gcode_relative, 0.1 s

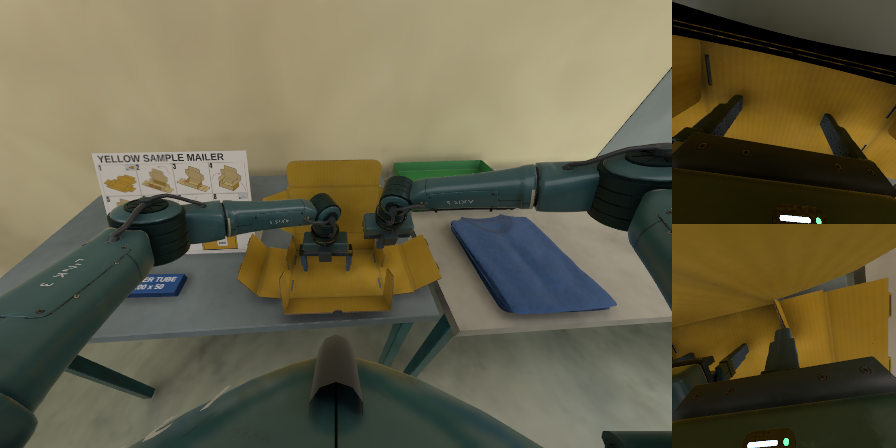R 526 -122 82, 27 -1 -96, 4 -100 2, 0. L 500 27 15, 0 0 -100, 1 -100 0, 109. Base. Head 0 43. Camera 109 0 541, 73 0 -68, 0 -100 0

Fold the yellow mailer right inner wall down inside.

T1 G91 G1 X-0.5 Y0.0 Z-1.3
T2 G91 G1 X-2.0 Y2.0 Z24.9 A-0.1 B-0.1 C1.6 S109.5
